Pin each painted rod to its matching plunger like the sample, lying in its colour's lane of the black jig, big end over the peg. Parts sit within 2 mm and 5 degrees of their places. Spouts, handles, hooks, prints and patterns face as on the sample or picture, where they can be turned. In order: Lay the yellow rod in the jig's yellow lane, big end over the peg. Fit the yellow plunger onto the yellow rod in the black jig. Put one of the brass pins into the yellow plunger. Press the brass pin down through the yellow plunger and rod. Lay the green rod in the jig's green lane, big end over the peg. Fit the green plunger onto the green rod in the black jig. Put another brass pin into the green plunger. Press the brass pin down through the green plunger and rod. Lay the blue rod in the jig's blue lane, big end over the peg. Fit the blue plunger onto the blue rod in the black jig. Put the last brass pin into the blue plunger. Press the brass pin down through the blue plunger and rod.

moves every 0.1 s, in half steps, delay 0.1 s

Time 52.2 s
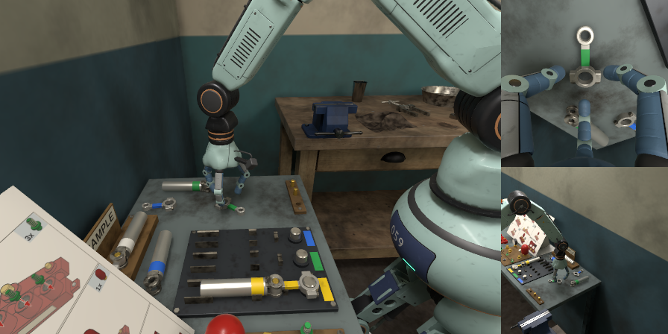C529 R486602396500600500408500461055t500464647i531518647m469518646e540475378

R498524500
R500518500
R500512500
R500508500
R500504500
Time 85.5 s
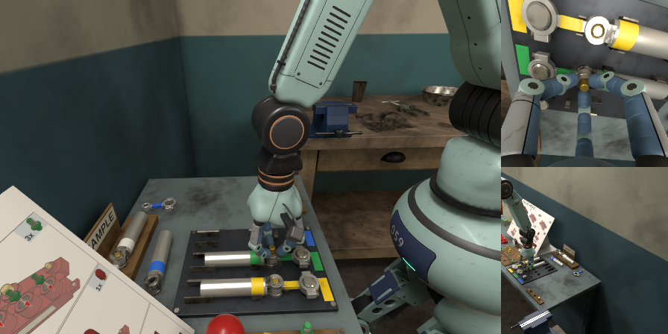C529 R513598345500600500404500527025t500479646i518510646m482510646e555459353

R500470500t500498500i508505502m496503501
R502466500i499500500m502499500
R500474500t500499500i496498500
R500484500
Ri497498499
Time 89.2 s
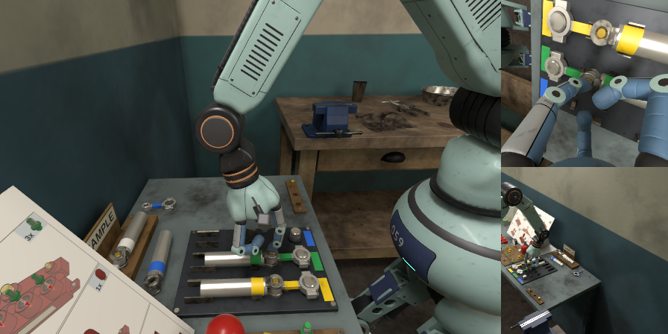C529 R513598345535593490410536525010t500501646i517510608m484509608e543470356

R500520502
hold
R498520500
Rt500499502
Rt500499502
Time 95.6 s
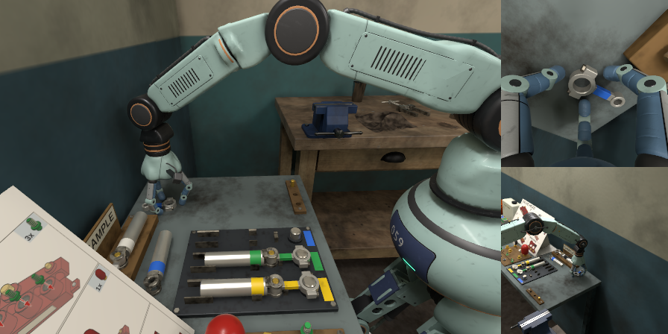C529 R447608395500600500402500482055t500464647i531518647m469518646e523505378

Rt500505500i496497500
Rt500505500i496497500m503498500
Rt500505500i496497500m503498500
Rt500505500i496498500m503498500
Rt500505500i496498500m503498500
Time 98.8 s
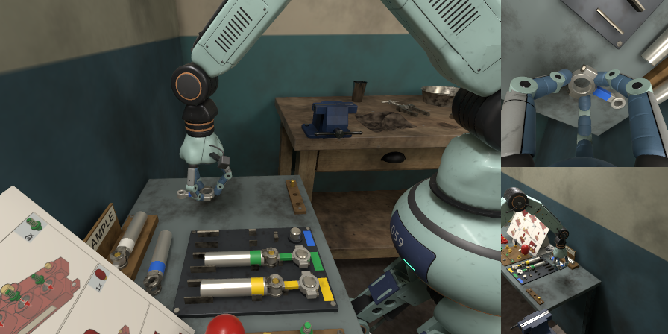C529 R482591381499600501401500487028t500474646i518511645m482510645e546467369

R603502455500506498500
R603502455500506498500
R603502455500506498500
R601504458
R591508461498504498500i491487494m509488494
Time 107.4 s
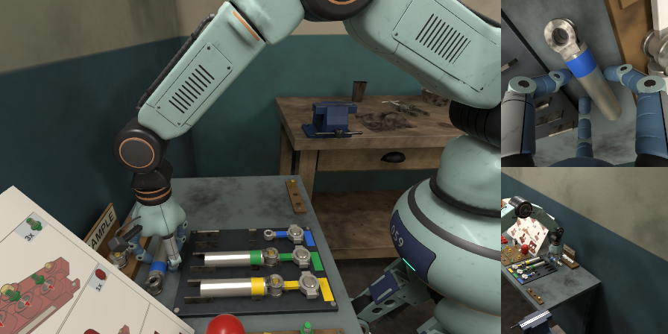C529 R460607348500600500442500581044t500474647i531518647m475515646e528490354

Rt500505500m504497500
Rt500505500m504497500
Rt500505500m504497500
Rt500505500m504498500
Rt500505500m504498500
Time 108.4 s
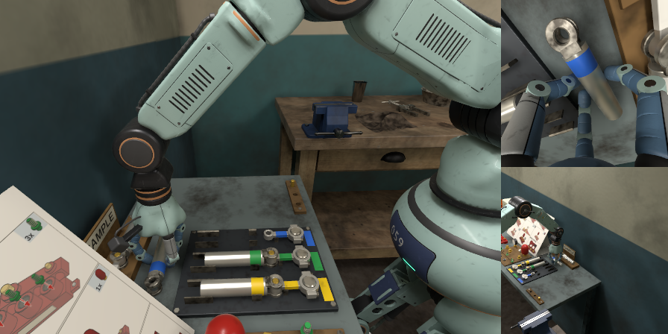C529 R460607348500600500442500581026t500488648i531518647m487508647e528490354

Rt500507499m504497500
Rm504498500
Rm505498500
Rm505498500
Rm505497500
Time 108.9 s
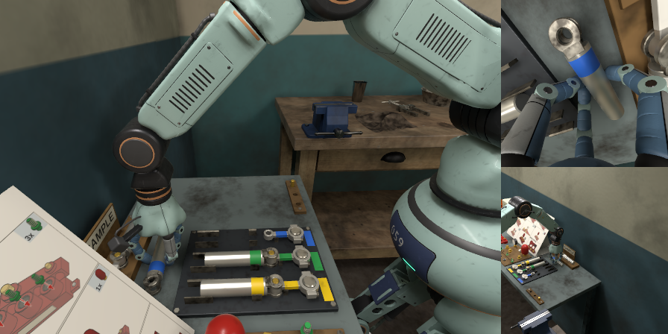C529 R461607348500600500442500581020t500493648i532519647m492505647e528490354

Rt500512493i486491495m512493491
Rt500522486i473484488m523486480
Rt500529479i464478480m531482469
Ri465479481m530482472
Rt500522486i472483487m524485480
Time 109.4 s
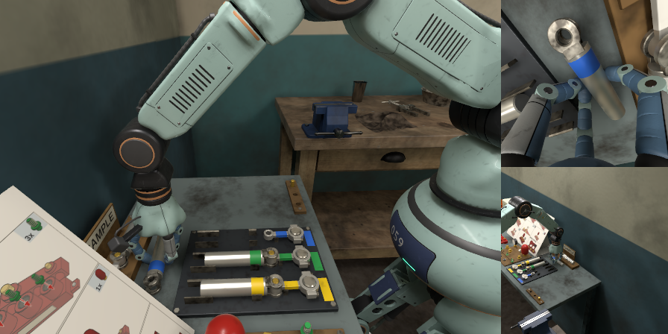C529 R460607348500600500442500581015t500496646i531518646m495504646e528490354

Rt500519488i475485489m521487483
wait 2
R500492500
R500480500
R500460500t500521487i473483488m523486481
R500446502500498500500t500523484i470482485m526484477
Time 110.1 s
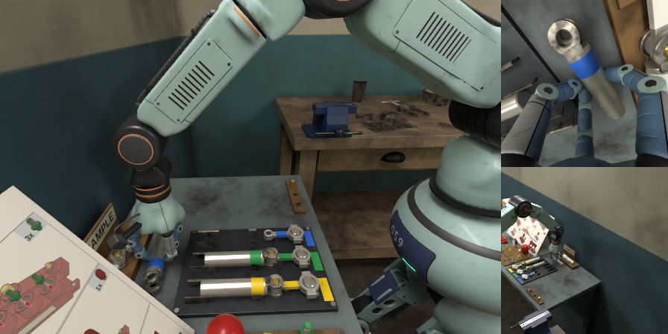C529 R460604348500600500442500581015t500495646i531519646m495504646e529488354

R505436503500494500500t500526482i467480482m528483474
R511438505500486500500t500527481i465479481m529482472
R519454509500474500500
R526472515500462502500t500526481
R533486520500452502500
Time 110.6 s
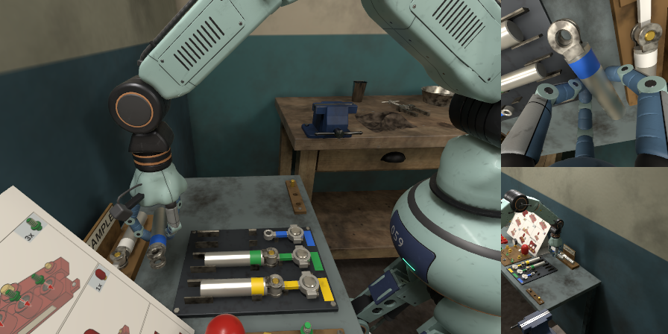C529 R464591350500600500427500569015t500496646i531519646m495504646e536478356

R540494523500446500500
R541500522500442500500
R541500522500442500500
R541498522500442502500
R542498524500442502500
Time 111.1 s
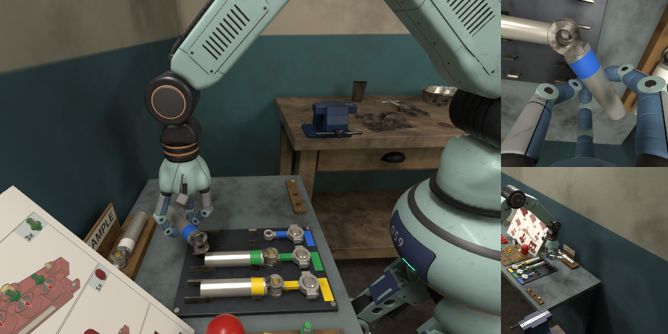C529 R475591356499600499402500522015t500496646i531519646m495504646e541471359

R541498522500442500500
R541500522500442500500
R541500522500442502500
R541500522500444502500
R535506519500452500500
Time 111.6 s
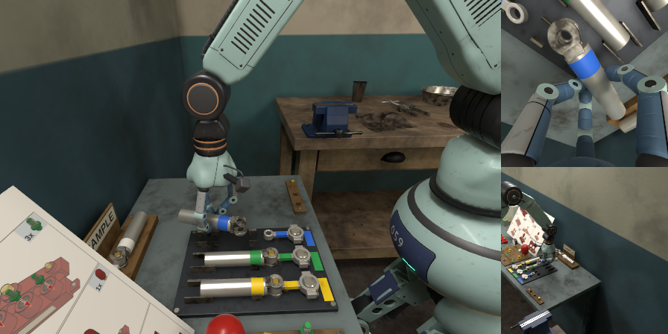C529 R487592363499600498405498468015t500496646i531519646m495504646e547465362

R526516515500462500500
R516524510500476500500
R509526505500488500500
R504522501
R502514500498498500500
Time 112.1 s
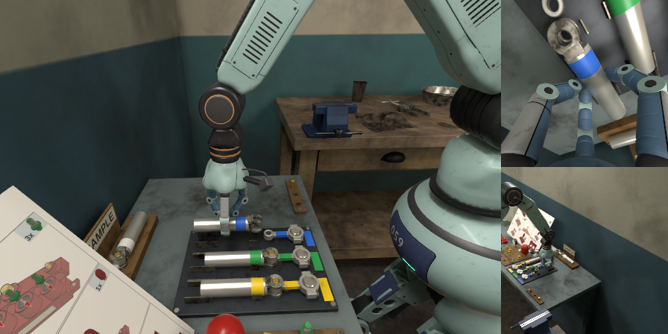C529 R491598365499600498414498449015t500496646i531519646m495504646e545467363

R500504500
hold
hold
R500500500
R500502500
R502506500498502502500
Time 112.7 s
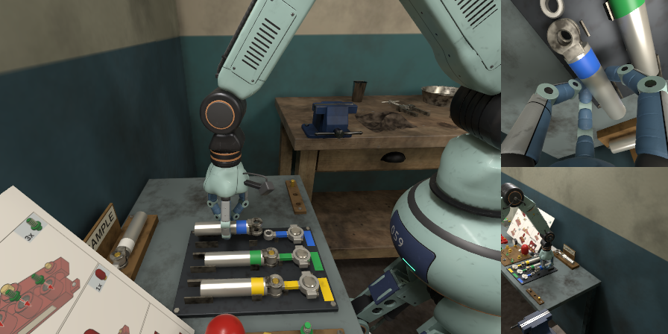C529 R491600365499600497414498449015t500496646i531519646m495504646e544468363

R502512500
R502516500498500500500
R502518500
R504514499
R508508499
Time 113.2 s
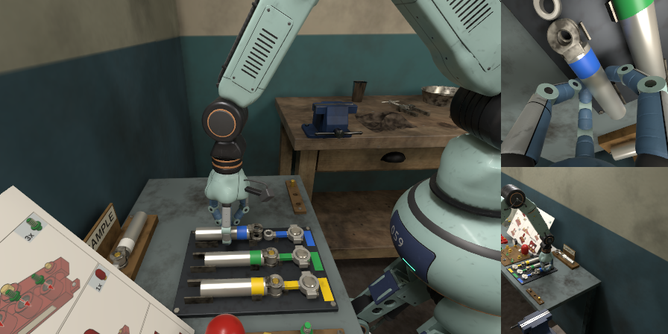C529 R491604365498600496414497450015t500496646i531519646m495504646e542470364

R512502500
R516498502
R520496501
R522498501
R518498499
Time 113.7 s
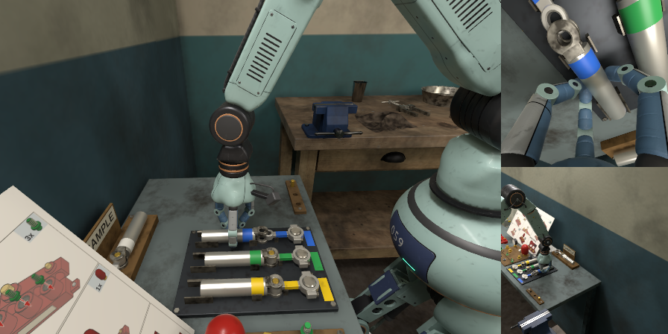C529 R495605365498600496414497450015t500496646i531519646m495504646e543469364

R514496500
hold
R502498500
hold
hold
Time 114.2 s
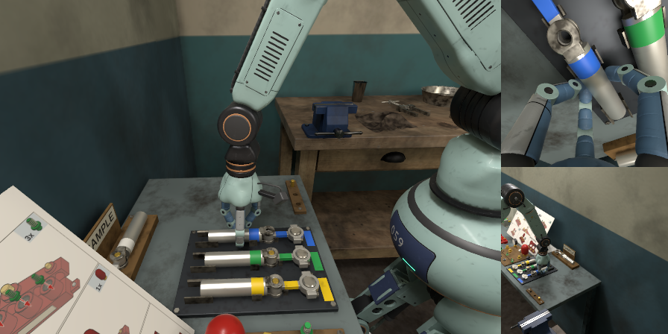C529 R497605365498600496414497450015t500496646i531518646m495504646e544468364

R500500500t500525482i466479482m528482474
Rt500512490i474484488m517489485
Rt500485499i490494497m491504498
Rt500469501i503501500m472515501
Rt500470501i505503500m471517502
Rt500469500m476515502
Rt500482499i504502500m489506500
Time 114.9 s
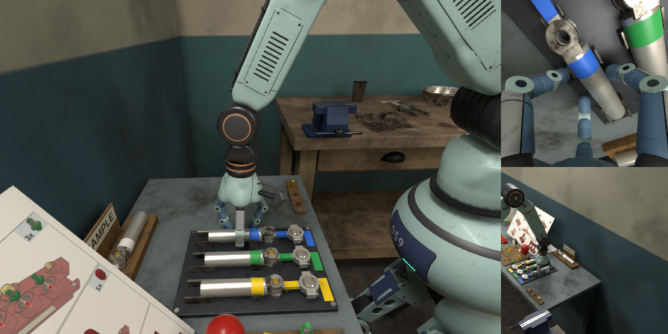C529 R497605365498600496414497450060t500463646i534520646m468518646e544468364

Rt500495500i501501500m496502500
Rt500503501
Rt500505501i499500500
hold
Rt500502500
hold
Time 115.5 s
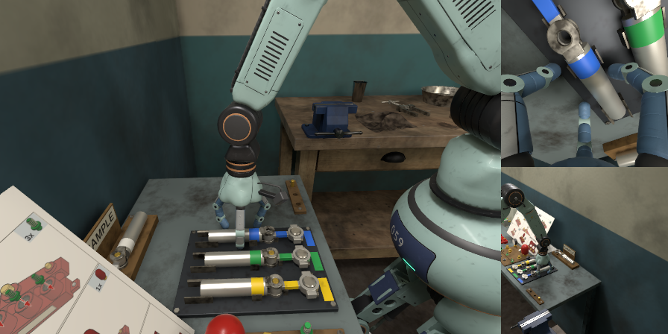C529 R497605365498600496414497450065t500459647i535521646m465520646e544468364

R500500500
R500492500t500501500
R500480500
R502462502
R505448505
R512446516500502500500t500499500
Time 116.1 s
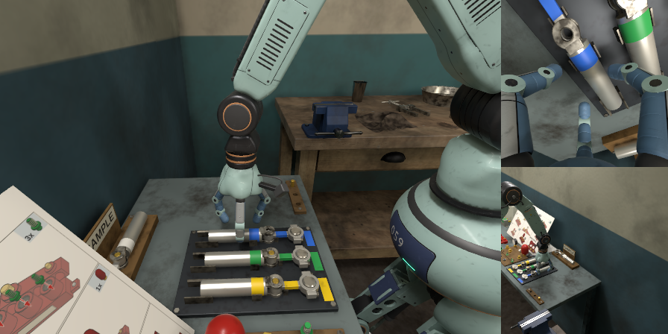C529 R498597365498600496414496450065t500460647i535521646m465520646e549463364

R523456533t500506500i496497500m505497500
R537472551502502498500t500512500i490494500m510494500
R550486568502504498500t500512500m510494500
R555496577502506498500t500512500i490494500m510494500
R558500583504506499500t500505500i491494500m509495500
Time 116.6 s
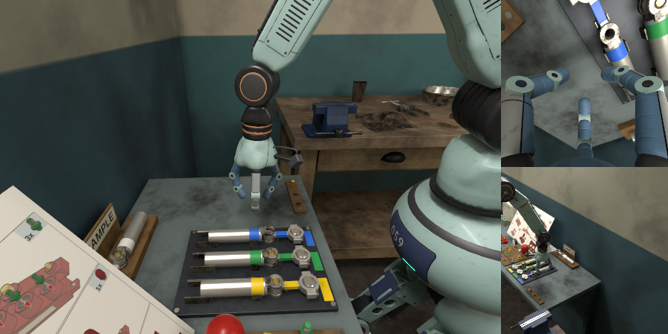C529 R509591380499600497412497453041t500473647i526515646m475514646e559457369

R560502583504504499500t500505500i496498500m504498500
R560502583502504498500t500503500i496498500m504498500
R560504585502506498500t500504499i497498499m504498499
R560504583504506497500t500510496i488493495m512493495
R557506577504504497500t500503499i497498499m503498499
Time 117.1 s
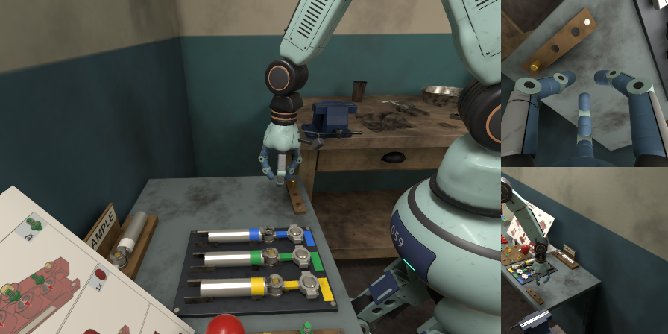C529 R525591403499600498410498457022t500481645i517510645m483510645e565455379

R550510568504504497500t500506498i492496497m508496497
R538514553t500495503i505503503m495503503
R523518533t500495502
R512518516
R505514505
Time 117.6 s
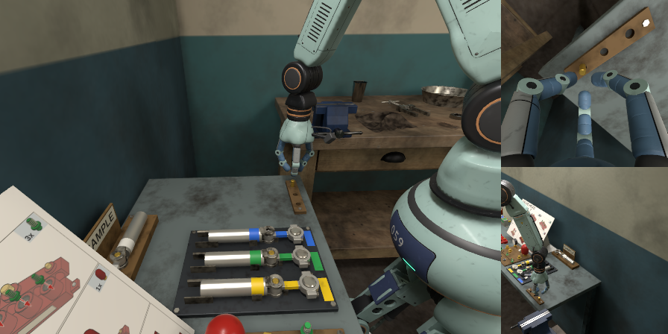C529 R534595415500600499409500459025t500479646i517510646m483510646e565456386

hold
R500502500
hold
hold
R498504500
R498510500
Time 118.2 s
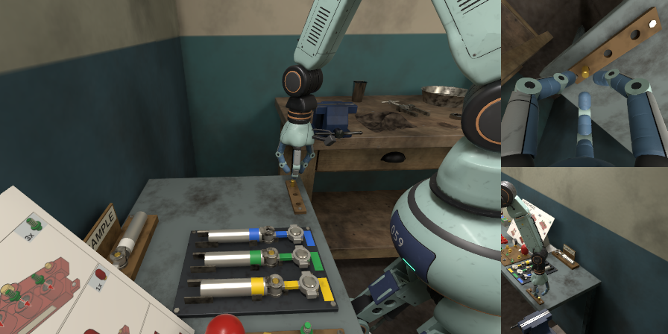C529 R534596416500600500409500459026t500479646i518511647m482511647e564457386

R500518498
R500524498
R500526500
R500524500
R500518500
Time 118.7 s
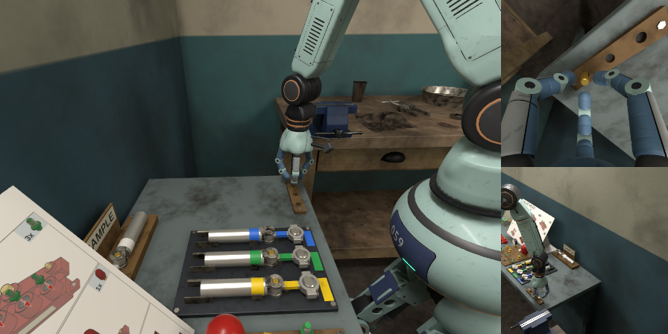C529 R534602415500600500409500459026t500479646i518511647m482511647e560461389

R500510500
hold
R500502500
Rt500505500i496497500m504497500
hold
Rt500505500i496497500m505497500
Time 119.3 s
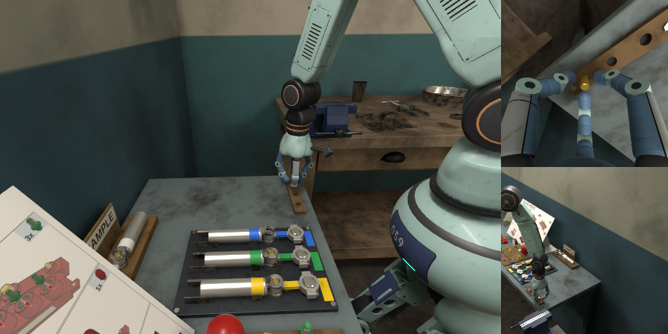C529 R534604415500600500409500459022t500481647i517510647m483509647e559462390

Rt500505500i495498500m505497500
Rt500505500i495498500m505497500
Rt500505500i495498500m505497500
Rt500505500i495497500m505497500
Rt500503498i496497497m505497497
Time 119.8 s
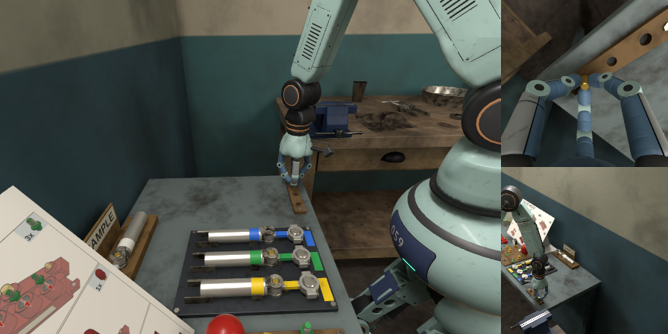C529 R534604415500600500409500459009t500488647i511507647m489506648e559462390

R500500500500502500500t500510494i487492491m514492490
Rt500516490i479488485m522488484
Rt500519489i477487483m524487482
Rm523487484
Rt500517490
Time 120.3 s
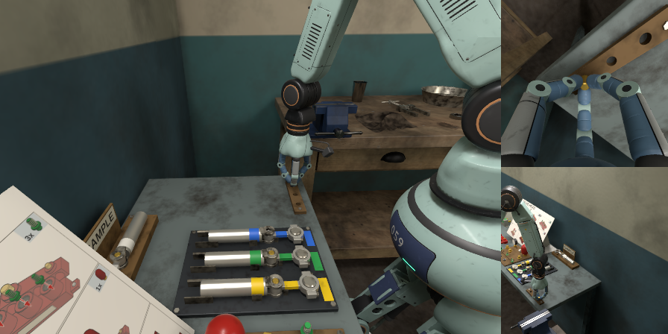C529 R534604415500600500409500459005t500489646i510506646m491505646e559462390

hold
hold
R500492500
R500480500
R500466498
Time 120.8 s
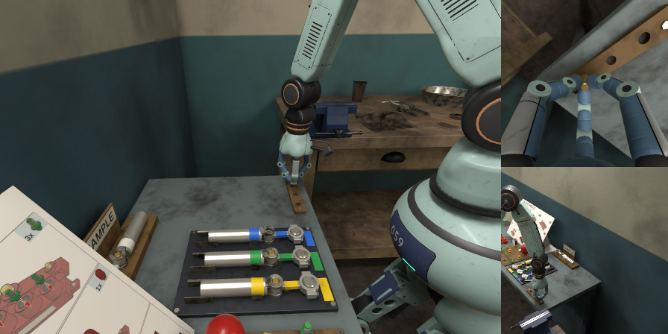C529 R534602415500600500409500459005t500489646i510506646m491505646e561460389

R497454492
R491452479
R484456460
R477472437
R468484418
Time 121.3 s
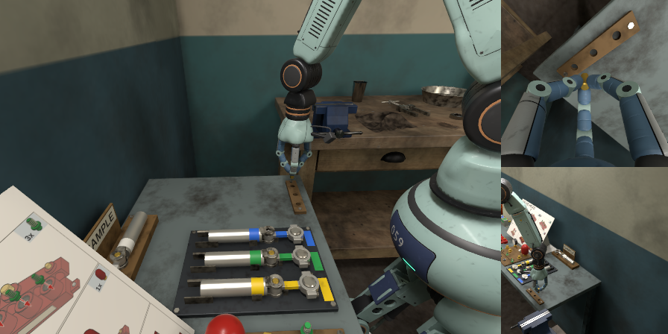C529 R531591407500600500409500459005t500489646i510506646m491505646e567454379

R460494405
R460498401
R459500397
R460500399
R460502401
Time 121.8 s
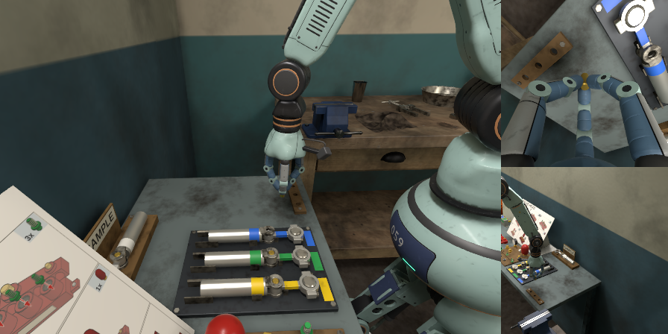C529 R520590380501600501409501459005t500489646i510506646m491505646e565453368

R463502406
R469506422
R478512444i478486484
R487514467
R492510485
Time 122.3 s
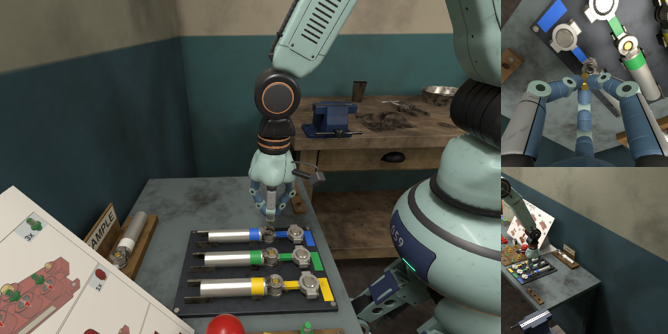C529 R513592362501600501409501459005t500489646i510506646m491505646e560456361

R497506496
hold
R500500500498500500500
hold
hold
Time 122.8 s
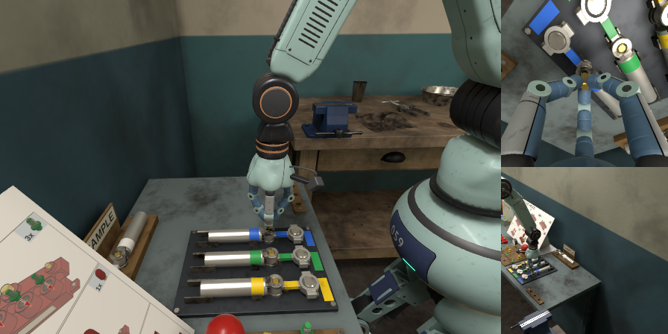C529 R513593361500600500409500459005t500489646i510506646m491505646e559456361

hold
R500502502
R500506502
R498508502
R498510500
R500510500
